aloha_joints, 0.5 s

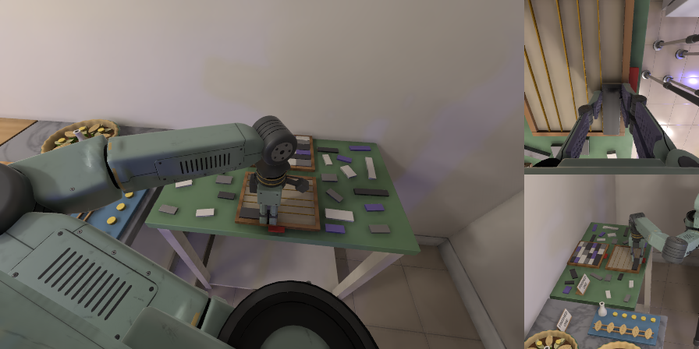R joints -96 108 81 139 72 82 31, 509 119 834, 0 0 -100, -97 -26 0, 31. Torso joints 585. Base. Head 22 48. Camera 229 29 1313, 62 25 -74, 37 -93 0
[-1.668, 1.888, 1.420, 2.432, 1.252, 1.431, 0.541, 0.25, 0.585, 0.000, 0.000, 0.000, 0.377, 0.838]

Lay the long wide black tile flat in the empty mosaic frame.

[-1.670, 1.887, 1.421, 2.436, 1.258, 1.427, 0.538, 0.38, 0.585, 0.000, 0.000, 0.000, 0.376, 0.838]
